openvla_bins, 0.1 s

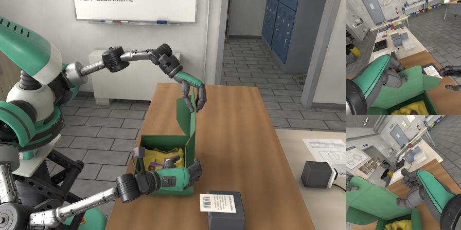R 43 144 899, 33 -29 90, 94 18 -29, 45, tips 14 17 124, 21 77 125, 4 77 125, -13 78 122, -27 80 109. L 76 -22 978, 7 99 12, -99 6 8, 0, tips 15 -40 124, 21 -53 125, 4 -53 125, -12 -52 122, -28 -52 109. Base. Camera 1597, 1 -87 -49

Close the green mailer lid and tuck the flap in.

128 126 132 128 128 128 121 128 128 128 128 128 128 128 128 128 128 128 128 128 128 128 128 128 128 128 128 128 0 128 128 128 128 128 128 128 128 128 128 128 128 128 128 128 128 128 128
